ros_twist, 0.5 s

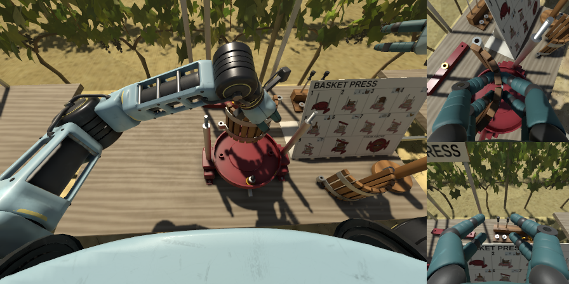R 520 -468 397, 88 0 -47, 0 -100 0, 40, tips 19 -28 131, 19 28 131, -19 28 131, -19 -28 131. L 403 -160 254, 25 -50 -83, -90 -44 -1, 4, tips 19 9 130, 19 -10 131, -19 -10 131, -19 13 130. Base. Camera 121 -6 602, 52 -2 -86, -5 -100 0

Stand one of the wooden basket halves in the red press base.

right_twist: {linear: {x: 0.000, y: 0.000, z: 0.000}, angular: {x: 0.00, y: 0.00, z: 0.00}}
right_gripper: {position: 0.040}
right_thumb: {thumb_x: 0.000, thumb_y: 0.000, thumb_z: 0.000}
right_index: {index_x: 0.000, index_y: 0.000, index_z: 0.000}
right_middle: {middle_x: 0.000, middle_y: 0.000, middle_z: 0.000}
right_ring: {ring_x: 0.000, ring_y: 0.000, ring_z: 0.000}
left_twist: {linear: {x: -0.133, y: 0.013, z: -0.071}, angular: {x: 0.00, y: 0.01, z: -0.27}}
left_gripper: {position: 0.000}
left_thumb: {thumb_x: 0.000, thumb_y: 0.000, thumb_z: 0.000}
left_index: {index_x: 0.000, index_y: 0.000, index_z: 0.000}
left_middle: {middle_x: 0.000, middle_y: 0.000, middle_z: 0.000}
left_ring: {ring_x: 0.000, ring_y: 0.000, ring_z: 0.000}
cmd_vel: {linear: {x: 0.000, y: 0.000}, angular: {z: 0.000}}
